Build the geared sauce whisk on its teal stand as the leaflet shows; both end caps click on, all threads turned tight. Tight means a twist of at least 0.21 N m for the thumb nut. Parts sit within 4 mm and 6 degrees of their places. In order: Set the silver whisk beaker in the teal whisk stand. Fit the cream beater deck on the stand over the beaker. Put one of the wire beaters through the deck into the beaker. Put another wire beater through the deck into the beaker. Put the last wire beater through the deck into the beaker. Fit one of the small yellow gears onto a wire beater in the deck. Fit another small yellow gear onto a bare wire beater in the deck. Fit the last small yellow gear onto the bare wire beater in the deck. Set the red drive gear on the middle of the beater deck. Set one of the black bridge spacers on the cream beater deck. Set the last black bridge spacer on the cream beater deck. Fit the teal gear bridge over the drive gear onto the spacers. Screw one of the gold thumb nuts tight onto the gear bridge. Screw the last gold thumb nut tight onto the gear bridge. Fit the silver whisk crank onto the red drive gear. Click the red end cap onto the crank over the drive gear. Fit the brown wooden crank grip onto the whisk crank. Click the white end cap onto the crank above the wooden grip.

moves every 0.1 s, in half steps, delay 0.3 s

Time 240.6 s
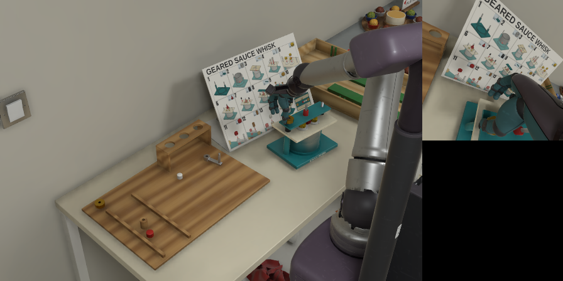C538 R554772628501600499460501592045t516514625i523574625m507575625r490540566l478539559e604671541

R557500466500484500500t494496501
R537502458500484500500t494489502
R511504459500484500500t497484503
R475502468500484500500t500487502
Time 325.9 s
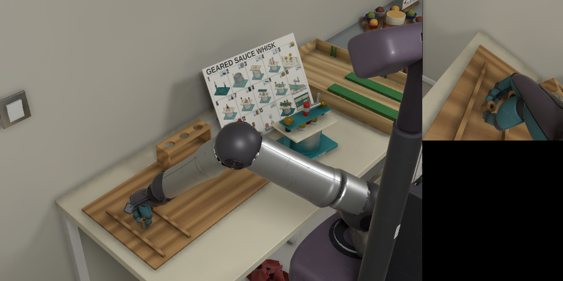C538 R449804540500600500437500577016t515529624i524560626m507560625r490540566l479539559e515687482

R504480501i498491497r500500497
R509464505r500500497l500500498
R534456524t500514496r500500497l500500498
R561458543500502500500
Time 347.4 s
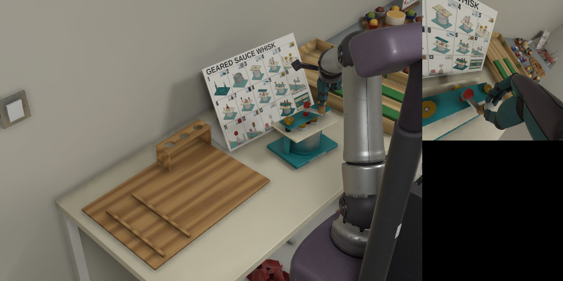C538 R589759629501600500522500598012t515531625i524557625m507559625r490543556l478542551e584659527

R505476497503518518500t500476500i499523501m500525500r500499503l501497504
R506472496503522522500t500482500i500523500m500521500r500498507l500499504
R505470491504526527500r500499504l500499502
R504472489505528529500r500500504l500500502
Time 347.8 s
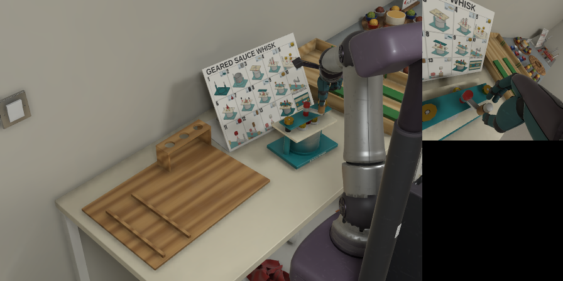C538 R589757629497600501525500597036t515520625i524570626m507572626r490542558l478541552e585659526

R504480487505530529500r500500502
R504488487504528527500r500500502l500500502
R504492487504528527500r500500502
R504496489505528529500r500500502l501500502
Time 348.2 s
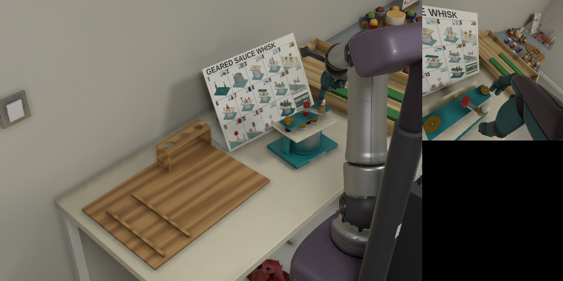C538 R589752628481598506541503591066t515506625i524587626m507587626r490541563l478540556e587657523

R504498489505530531500r500499501
R504500489505530531500r500499501
R504500489505530531500l500500501
R504500487505530531500
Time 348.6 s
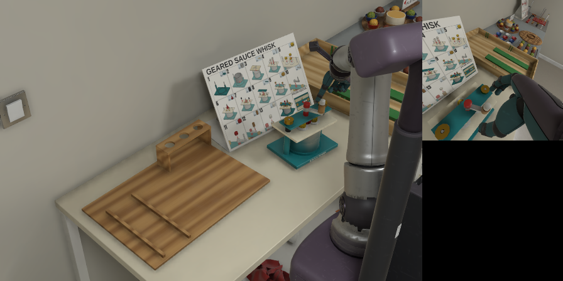C538 R589751626464592515558510581066t515506625i524588626m507587626r490541566l479540558e588655519

R504500487505530531500
R502502486505530531500
R502502486505530531500
R501504484505530531500
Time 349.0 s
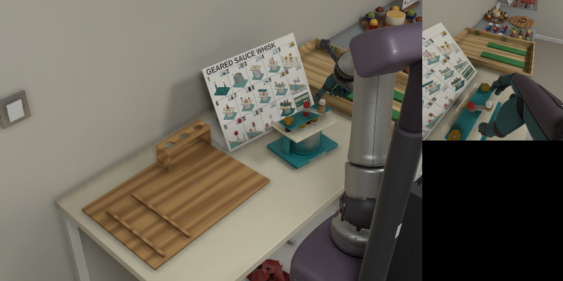C538 R589751625452584525569519570066t515506625i524588626m507587626r490540566l478540559e590654518

R501504484505530529500
R499506483505530529500
R501506484503530530500
R501506485505530531500
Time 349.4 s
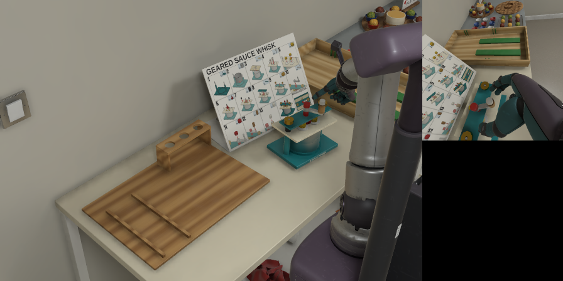C538 R589751623442572538576531557066t515506625i524588626m507587626r490540566l478540559e592654516

R501506485505530531500
R501508485505530531500
R501508485505530531500
R500510487505532531500
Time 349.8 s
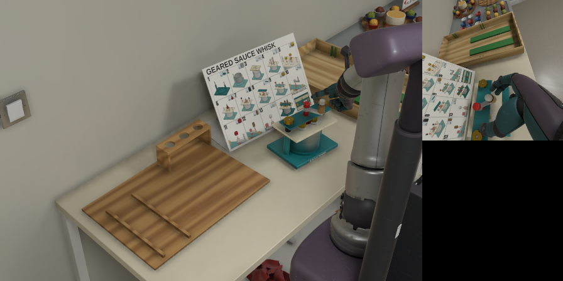C538 R589752621438559552579545543066t515506625i524588626m507587626r490540566l478540559e594653514

R498510487505532531500
R496510488505532531500
R497510489505530531500e537508502
R497510489505530531500e539510504
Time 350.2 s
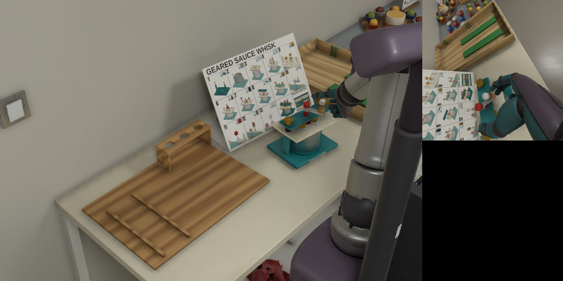C538 R588753619440545566575559529066t515506625i524588626m507587626r490540566l478540559e599653513

R497512489505530531500e539512509
R497512491505530531500
R496514492505530531500
R496516492505530531500
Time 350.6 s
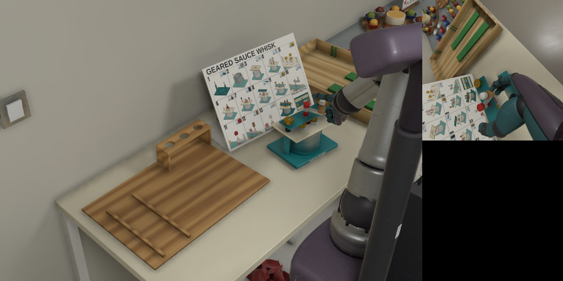C538 R588755618446531578567572517066t515506625i524588626m507587626r490540566l478540559e606654513

R496516492505530531500
R496516494505530529500
R496516494505530529500
R496518494505530531500
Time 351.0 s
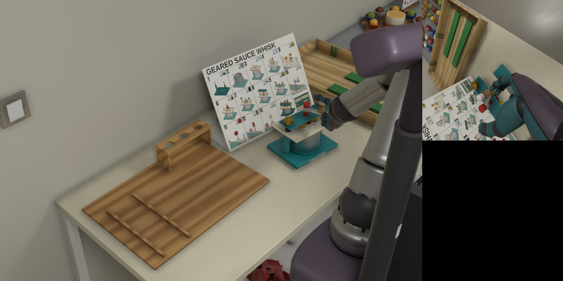C538 R588757617458519589554584507066t515506625i524588626m507587626r490540566l478540559e613657516

R496518494505530531500
R497516497505530531500
R495514496505530529500
R495512496505530529500
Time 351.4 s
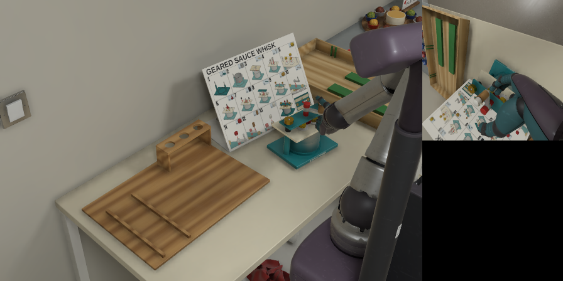C538 R588760617473509596537593501066t515506625i524588626m507587626r490540566l478540559e619662520

R494508498505530529500
R494506498505530531500
R494506498505528529500
R496510501504524525500
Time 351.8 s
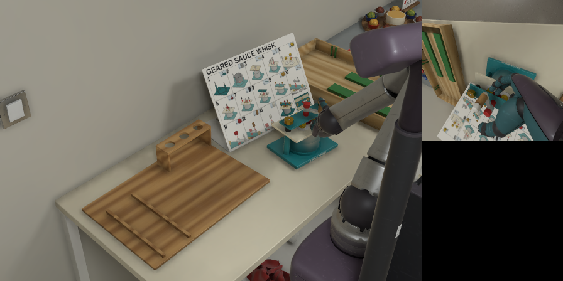C538 R588762617491503600519598499066t515506625i524588626m507587626r490540566l478540559e624667525

R498512512503516516500
R499514521
R503510518
R501506509
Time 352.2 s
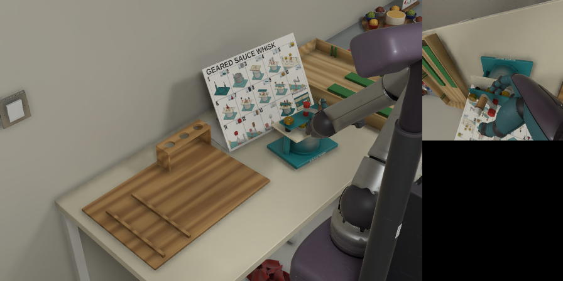C538 R587764617508500600502600500066t515506625i524588626m507587626r490540566l478540559e627671530

R499500502
hold
hold
hold
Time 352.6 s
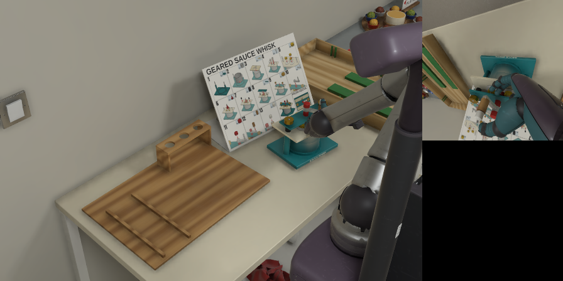C538 R588766620510499599500600501066t515506625i524588626m507587626r490540566l478540559e628675533

R502498513
R501498528497500501500
R503498537
R503498535
R503498522
hold
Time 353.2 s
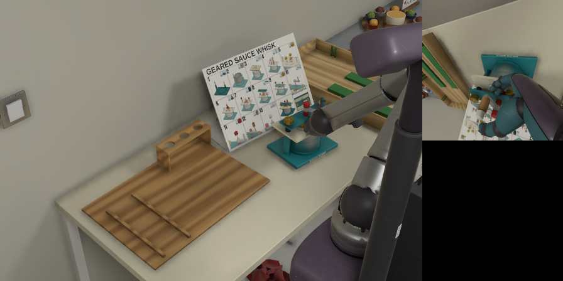C538 R588766623510500600500600500066t515506625i524588626m507587626r490540566l478540559e628675534

hold
hold
Rt500504500i500496500m500495500
hold
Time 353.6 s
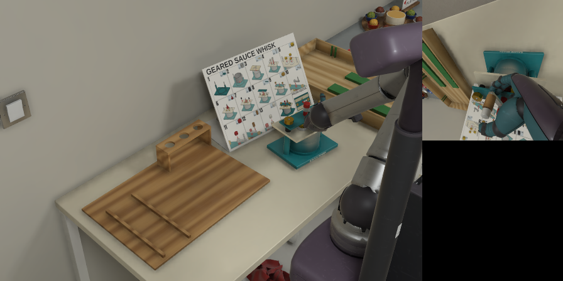C538 R588766628510501599499600499066t515506625i524588626m507587626r490540566l478540559e627676535

Rt500504500i500496500m500495500
Rt500503500i500496500m500495500
Rt500504500i500495500m500495500
Ri500495500m500494500
Rt500499500i500495500m500500499
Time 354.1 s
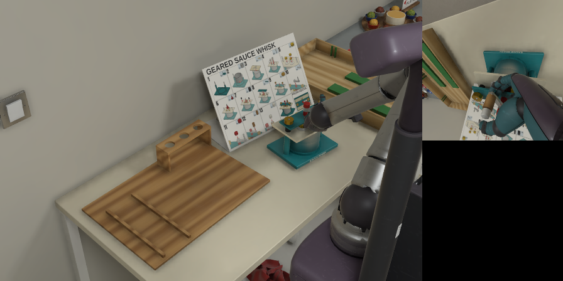C538 R588766627510501599499600499059t515509625i524584626m507583626r490540566l478540559e627676535

Rt500503500i500498500m500498499
Rt501516498i499494499m499492498r500500498l501500499
Rt502530494i498487498m499486497r500500497l501500497
Rt504539489i498481496m499481494r500500497
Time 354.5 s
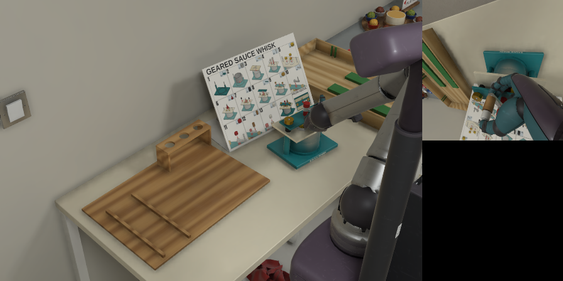C538 R588766627510501599499600499053t515511625i524579626m507580626r490540566l478540559e627676535

Rt503537490r500500497l500500498
Rt503538489i499478495m500478494r500500497l500500498
Rr500500497l500500498
Rr500500497l501501498
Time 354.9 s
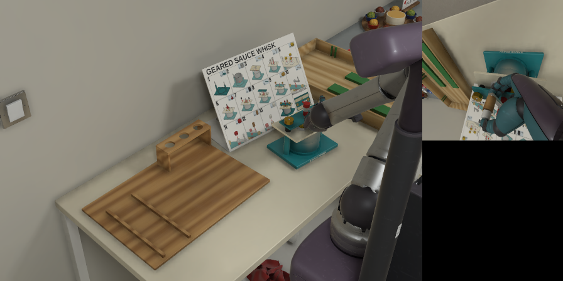C538 R588766627510501599499600499049t515515624i523579626m506579625r490540564l479540557e627676535

Rr500500497l500501498
Ri497480496r500501497l500501498
Rl500500498
Rl500501498
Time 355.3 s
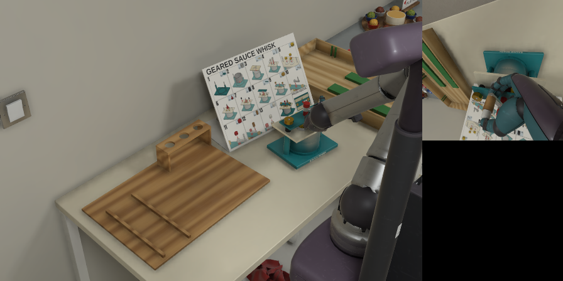C538 R588766627510501600499600499048t515515624i525577625m507578625r490540560l479540554e627676535

Rt504538489r500501499
hold
Rr499501499
Rr499501499
Rr499502499
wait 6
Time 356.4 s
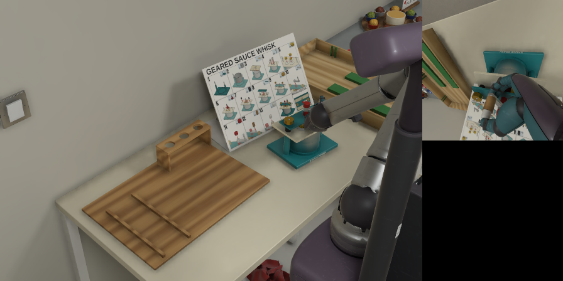C538 R588766627510501599499600499048t515514624i524577625m507578625r490543556l478542551e627676535

hold
hold
hold
hold
hold
hold
hold
hold
hold
hold
hold
hold
Ri499480496
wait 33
Rt504539488
Rm498480494
hold
Rm499479494
Ri497479495
hold
hold
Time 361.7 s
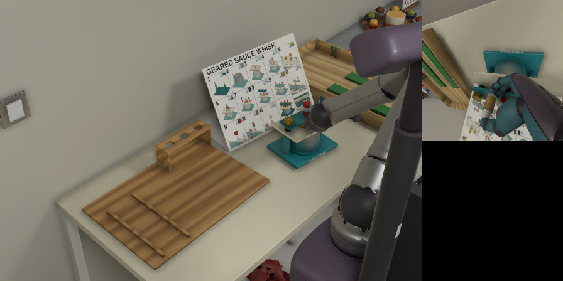C538 R588766627510501599499600499048t515515624i524578625m506578625r490543556l478542551e627676535

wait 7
Rt503538489
hold
hold
hold
hold
hold
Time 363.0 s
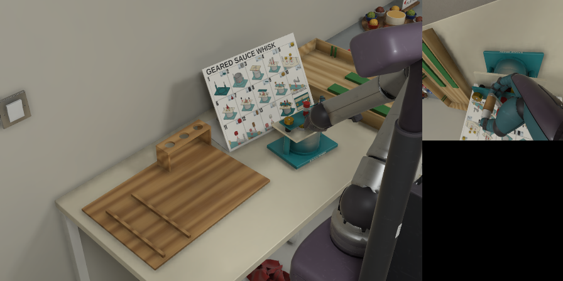C538 R588766627510501599499600499048t515515624i523578625m506578625r490543556l478542551e627676535

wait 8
Rt502538489i499480496
hold
hold
hold
hold
R501500498
Rt503538489
hold
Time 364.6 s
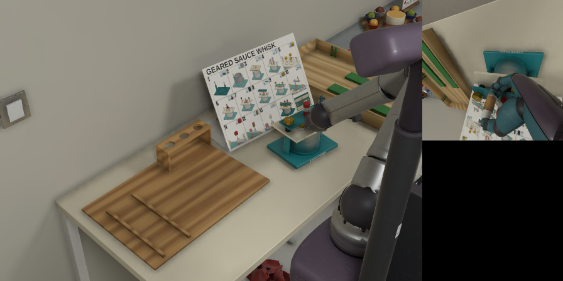C538 R588766628510501599499600499048t515515624i524578625m507578626r490543556l478542551e627676535

hold
hold
hold
hold
Rt504538489
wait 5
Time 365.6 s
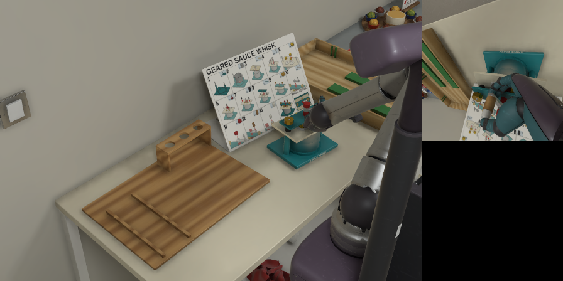C538 R588766628510501599499600499048t515515624i524578625m507578626r490543556l478542551e627676536

hold
hold
hold
hold
hold
hold
hold
hold
hold
hold
hold
hold
Rt503538488
hold
hold
hold
Rt503538489
hold
hold
Rm499480494
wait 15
Ri497479495
hold
hold
hold
hold
Rt502533492i499482496m500483495
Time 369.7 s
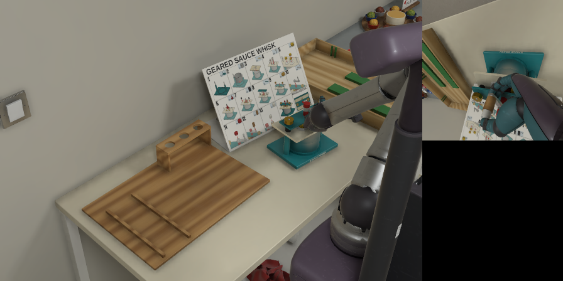C538 R588766628510501599499600499048t515515624i523578625m506578625r490543556l478542551e627676536

Rt501514498i500493499m500492499
Rt500499500i500501500m500501500
Rt500498500i499503500m500503500
Rt500496500i499505500m500505500
Rt500490500i500511500m500511500r500498504l501498502
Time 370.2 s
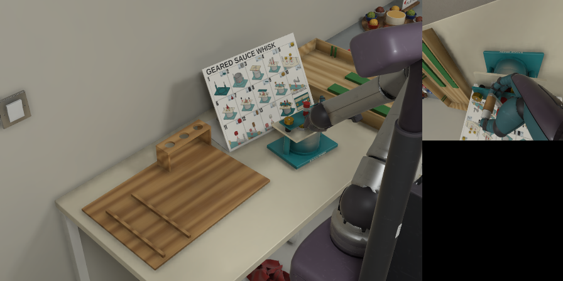C538 R588766628510501599499600499050t515513624i524578625m507578626r490543556l478542551e627676536

Rt500492500m500509500r500499503l501498503
Rt500497500i501504500m500503500r500498507l501498506
Ri500499500
R501498485t500502500i500498500r500500504l500499503
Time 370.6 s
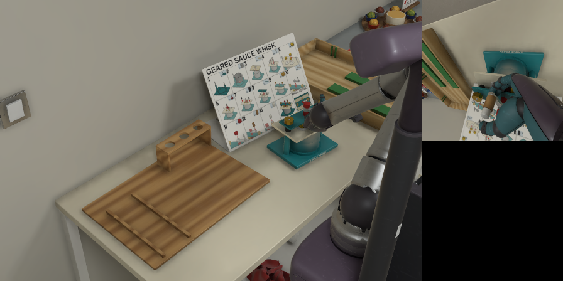C538 R588766628510501599499600499066t515506624i523587626m507587626r490542558l479541552e627676536

R501496473r500500502l500500502
R501482466i500499500m500499499r500500502l500500502
R499464470
R501454479
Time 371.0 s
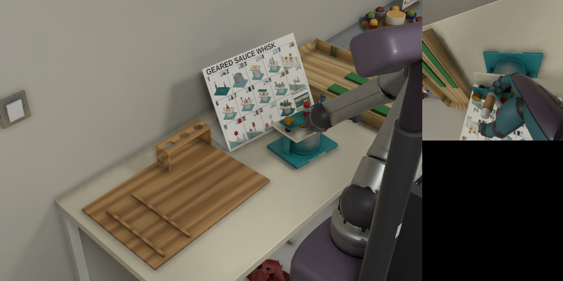C538 R588766626510501599499600499067t515506624i524588625m507588626r490541564l479539557e627676535

R501456490r500500501
R506470506
R515484520
R519496525
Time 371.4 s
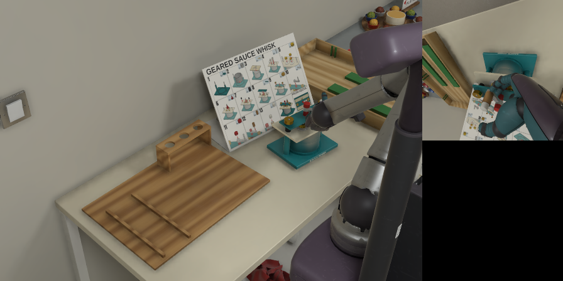C538 R588759622510501600499600499066t515506624i524587625m507587625r490541566l478539559e625669528

R517500525
R514500521
R510498520
R508498521
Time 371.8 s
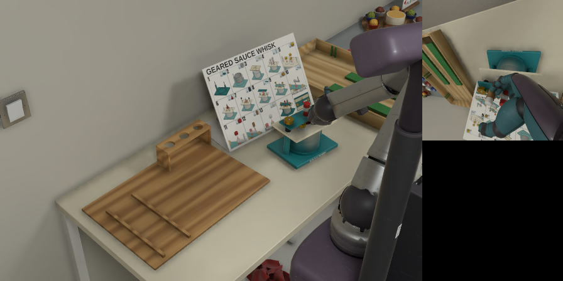C538 R591757625510501599499600499066t515506624i524587625m507587625r490541566l478539559e625668527

R505498523
R503498524
R501498523
R499498523
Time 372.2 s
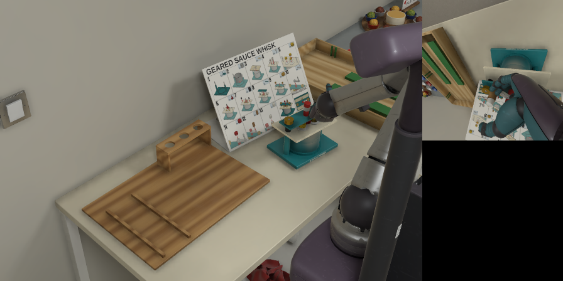C538 R593757629510501599499600499066t515506624i524587625m507587625r490541566l478539559e626669529

R497498522
R498498518e502512513
R496500511
R498498506
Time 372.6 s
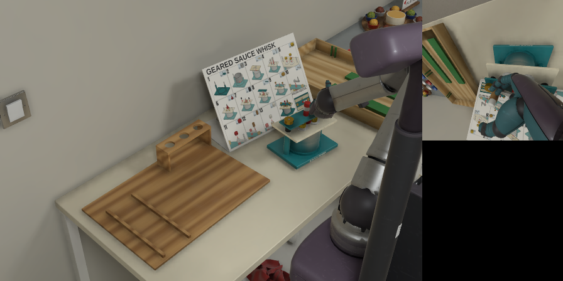C538 R593757635510501599499600499066t515506624i524587625m507587625r490541566l478539559e625671531

R498498499
R502498488
R508498477
R510498470
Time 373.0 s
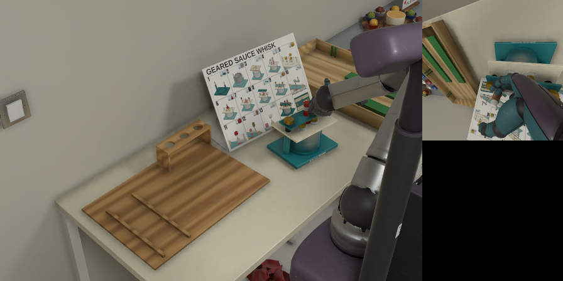C538 R592757637510501599499600499066t515506624i524587625m507587625r490541566l478539559e625672533

R511498468
R508500475
hold
hold
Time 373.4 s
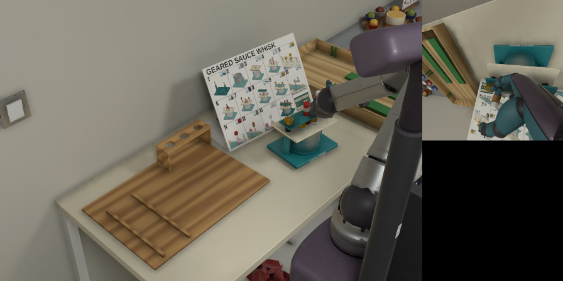C538 R593757633510501599499600499066t515506624i524587625m507587625r490541566l478539559e626671531

hold
R499490483
R497480465
R497468440
R496458423
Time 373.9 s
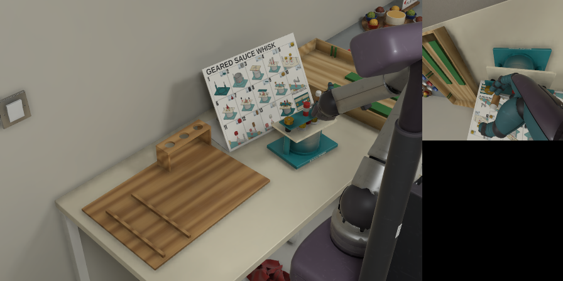C538 R594757631510501599499600499066t515506624i524587625m507587625r490541566l478539559e627670529

R497450406
R498444398
R497448402e411430374
R497454415e383438377
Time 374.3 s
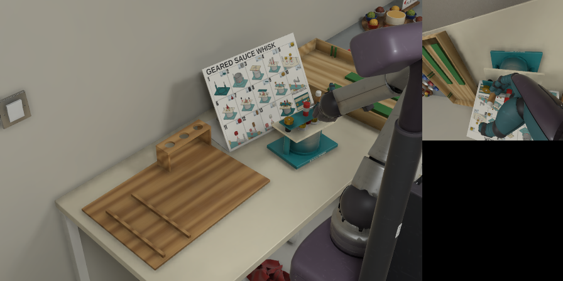C538 R593752622510501600499600499066t515506624i524587625m507587625r490541566l478539559e624664520

R499464434e381456395
R501474454e400474421
R502486473e439490455
Re473496480
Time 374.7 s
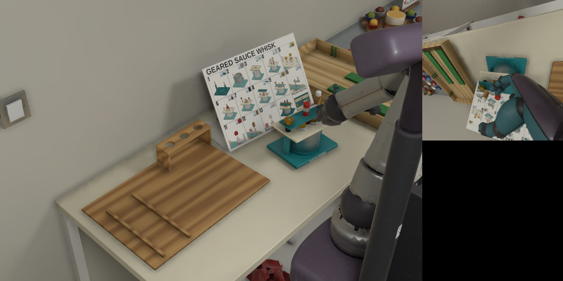C538 R592743604510501600499600500066t515506624i524587625m507587625r490541566l478539559e609651498

hold
hold
hold
R500500500
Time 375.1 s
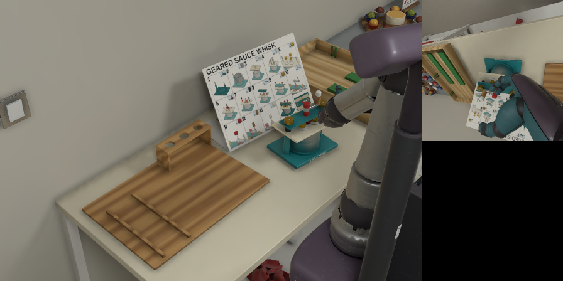C538 R592740598510501599499600499066t515506624i524587625m507587625r490541566l478539559e596648488

hold
hold
hold
hold
hold
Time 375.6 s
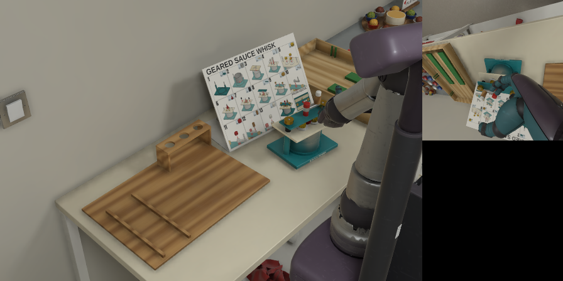C538 R592740598510501599499600499066t515506624i524587625m507587625r490541566l478539559e596648488

hold
hold
hold
hold
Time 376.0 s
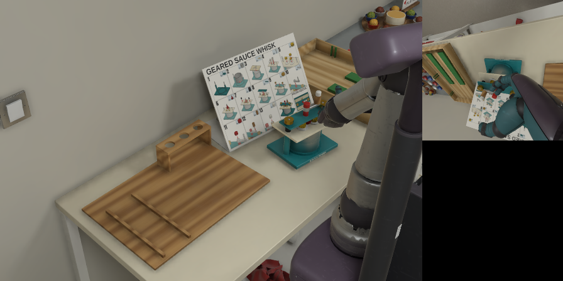C538 R592740598510501599499600499066t515506624i524587625m507587625r490541566l478539559e596648488

hold
hold
hold
hold
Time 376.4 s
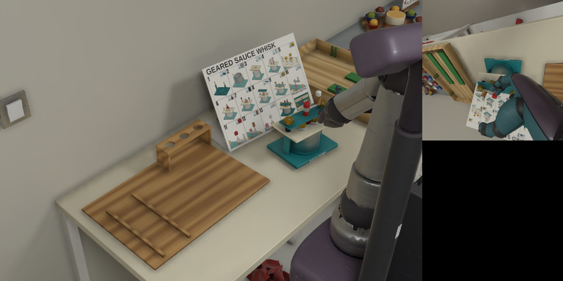C538 R592740598510501599499600499066t515506624i524587625m507587625r490541566l478539559e596648488

done
